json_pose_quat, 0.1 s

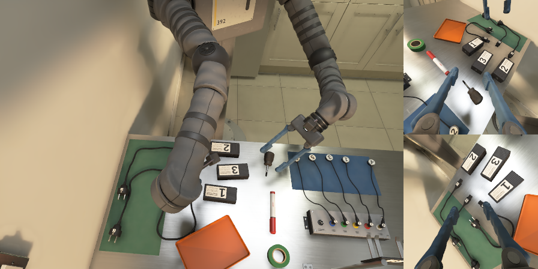R 565 -383 136, -44 22 -87, 86 38 -34, 64. L 609 -99 92, 7 -78 -62, -100 -10 1, 64. Camera 854 -462 814, -50 22 -84, 41 91 0
{"right": {"position": [0.565, -0.383, 0.136], "rotation": [0.252, -0.554, -0.792, 0.036], "gripper": 0.064}, "left": {"position": [0.609, -0.099, 0.092], "rotation": [0.295, 0.670, -0.603, 0.318], "gripper": 0.064}}

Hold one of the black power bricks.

{"right": {"position": [0.573, -0.365, 0.119], "rotation": [0.244, -0.624, -0.741, -0.048]}, "left": {"position": [0.615, -0.105, 0.088], "rotation": [0.284, 0.676, -0.605, 0.312]}}
